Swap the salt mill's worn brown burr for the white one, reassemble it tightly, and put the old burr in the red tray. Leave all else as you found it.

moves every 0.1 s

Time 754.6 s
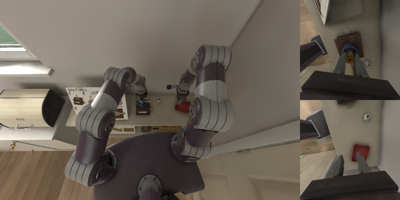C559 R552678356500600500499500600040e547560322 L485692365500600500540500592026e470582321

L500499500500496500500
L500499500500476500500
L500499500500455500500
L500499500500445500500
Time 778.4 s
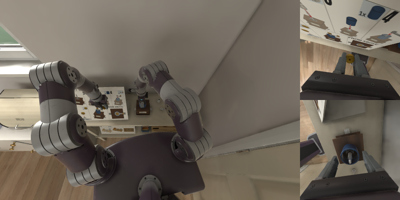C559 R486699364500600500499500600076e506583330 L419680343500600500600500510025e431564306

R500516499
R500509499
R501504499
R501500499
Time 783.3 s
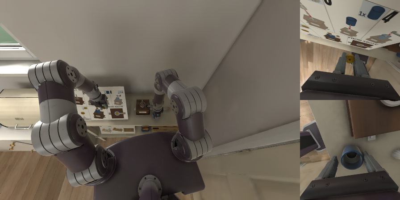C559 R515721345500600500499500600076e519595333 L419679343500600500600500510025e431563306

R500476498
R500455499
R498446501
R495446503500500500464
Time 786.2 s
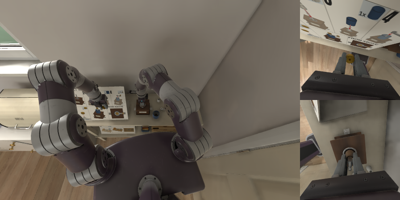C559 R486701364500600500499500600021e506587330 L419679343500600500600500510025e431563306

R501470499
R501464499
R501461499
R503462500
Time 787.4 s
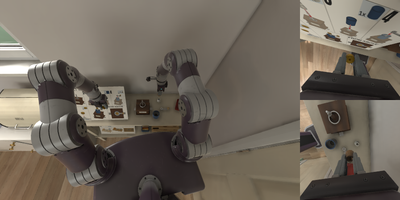C559 R522681375499600499499501600021e529569331 L419679343500600500600500510025e431563306

R545526512
R539534511
R531542508
R522547506
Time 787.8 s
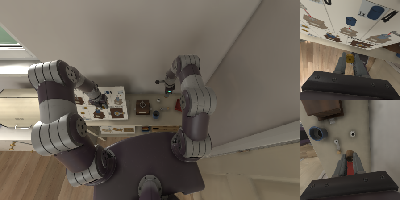C559 R536696380499600499499501600021e537580338 L419679343500600500600500510025e431563306

R514551503
R508550501
R504539500
R502526499
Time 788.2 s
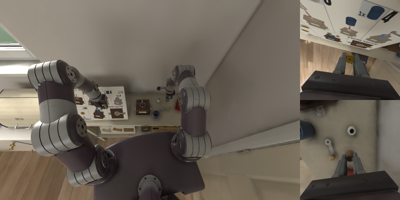C559 R539715381500600499499501600021e540597343 L419679343500600500600500510025e431563306

R500518499
R500516498
R500513499
R500509500
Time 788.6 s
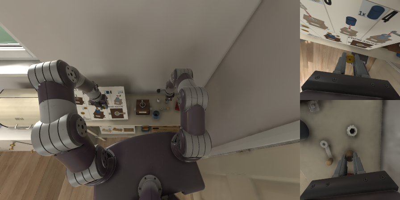C559 R539722380500600500499500600021e540604345 L419679343500600500600500510025e431563306

R500504500
hold
hold
R500500499500500500519
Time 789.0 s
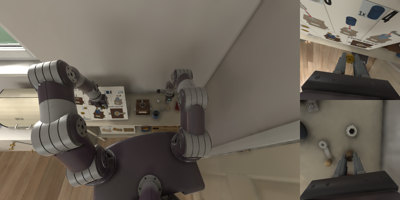C559 R539722381500600500499500600024e540605345 L419679343500600500600500510025e431563306

hold
R500499499
hold
R500494499
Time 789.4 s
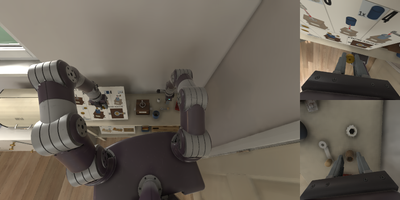C559 R539722380500600500499500600040e540605345 L419679343500600500600500510025e431563306

R500486499
R496475500500497500500
R488463502500493500500
R476466504500490500500
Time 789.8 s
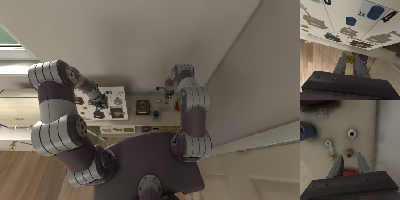C559 R536711381500600501493499600040e538596343 L419679343500600500600500510025e431563306

R462480507500488500500
R461499508499488500500
R473515506499488500500
R487519502500491500500
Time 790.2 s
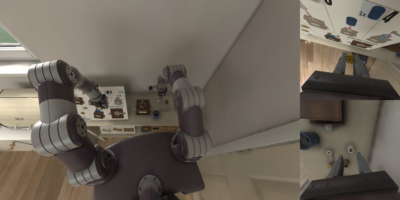C559 R523712384500600499475501597040e530597343 L419679343500600500600500510025e432563306

hold
R500502498501498501500
hold
R500499499500500500500
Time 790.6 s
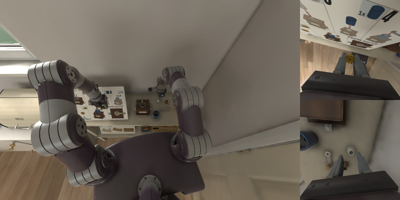C559 R522714384500600500473500596040e529599344 L419679343500600500600500510025e431563306

hold
hold
R499510501
R498520502
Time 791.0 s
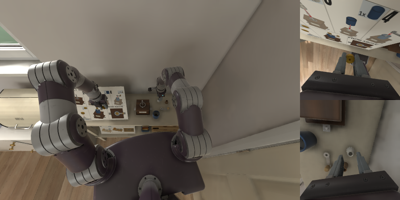C559 R522716385500600500473500596040e529601344 L419679343500600500600500510025e431563306

R499521501500499500500
R500515500
R500507499
hold
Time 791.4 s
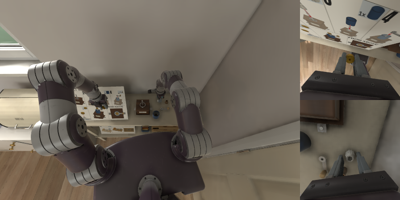C559 R521722385500600500472500596040e528608345 L419679343500600500600500510025e431563306

hold
R501499499500500500460
hold
hold
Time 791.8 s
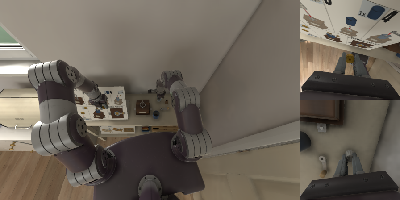C559 R522722385500600500472500596018e528608345 L419679343500600500600500510025e431563306

hold
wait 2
R500490499
R500479499
R500467499
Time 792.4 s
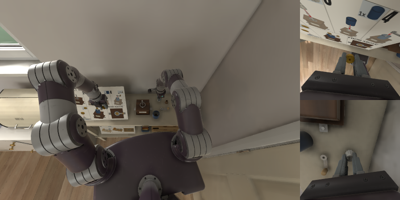C559 R521718385500600500472500596019e528604344 L419679343500600500600500510025e431563306

R500460498
R498453498500498500500
R495449497500495500500
R490447494499494500500
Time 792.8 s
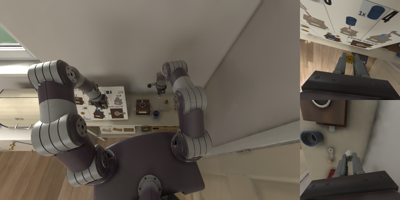C559 R520699385500600501469499595019e528588341 L419679343500600500600500510025e431563306

R484450490499494500500
R475456484499495500500
R467463479499494500500
R460473476499494500500
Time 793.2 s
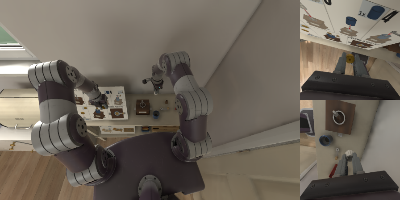C559 R511681379500600501461499592019e524573332 L419679343500600500600500510025e431563306

R456482473499494500500
R454492472499494501500
R455500473500494501500
R465509478500494501500
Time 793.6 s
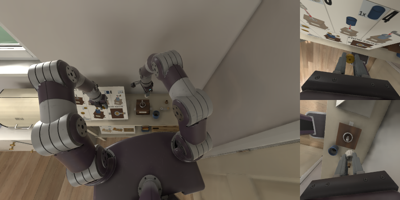C559 R492677368500600500454500589019e514569325 L419679343500600500600500510025e431563306

R477515485499495501500
R488511492499497501500
R496504497
hold
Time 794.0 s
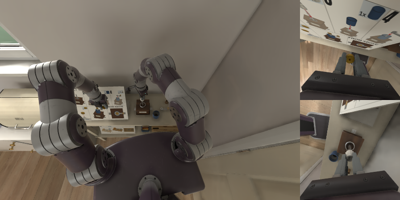C559 R486681364500600500449500586019e510571325 L419679343500600500600500510025e431563306

hold
hold
hold
R501507499
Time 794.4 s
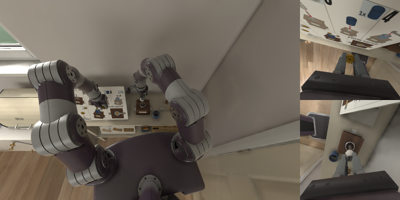C559 R486682364500600500449500586019e510571325 L419679343500600500600500510025e431563306

R501514499
R501516500
R500513500501500500500
R501510499
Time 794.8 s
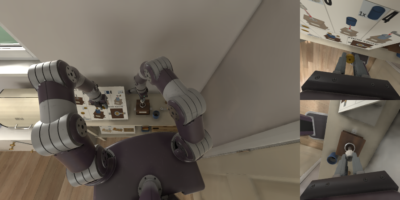C559 R486688364500600500449500586019e508576327 L419679343500600500600500510025e431563306

R501508498
hold
R501501499
hold
hold
